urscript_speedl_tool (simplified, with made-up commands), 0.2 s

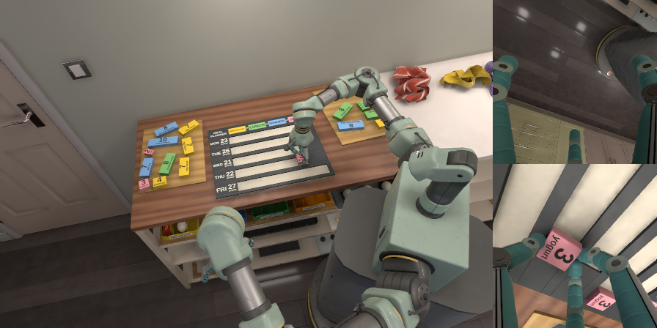R 123 999 814, -3 100 3, -26 -4 97, 31, tips 0 -49 148, 8 7 147, -9 6 147. L -98 752 244, 0 100 0, 40 0 92, 142, tips 0 82 147, 71 -41 147, -71 -41 147. Base. Camera 1041, -8 79 61, 99 10 0

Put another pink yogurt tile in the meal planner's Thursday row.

right: speedl(in_tool([0.001, -0.008, 0.012, 0.00, 0.00, 0.00]), a=5)
right: rq_move(227)
right: set_thumb([0.000, 0.000, 0.000])
right: set_index([0.000, 0.000, 0.000])
right: set_middle([0.000, 0.000, 0.000])
left: speedl(in_tool([0.000, 0.000, 0.000, 0.00, 0.00, 0.00]), a=5)
left: rq_move(0)
left: set_thumb([0.000, 0.000, 0.000])
left: set_index([0.000, 0.000, 0.000])
left: set_middle([0.000, 0.000, 0.000])
set_base([0.000, 0.000, 0.00])
